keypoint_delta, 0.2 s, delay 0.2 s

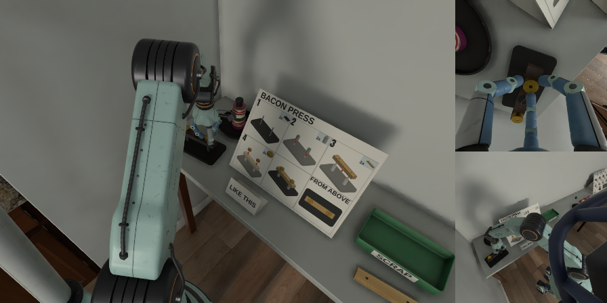R -79 724 697, 0 100 0, -71 0 -71, 30, tips 0 -23 146, 20 12 146, -19 11 145. Base. Camera 811, -1 76 65, 100 1 0

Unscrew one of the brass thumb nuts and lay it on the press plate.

R500500500519500466480500533t500498501i502501501m497501502 B500500500
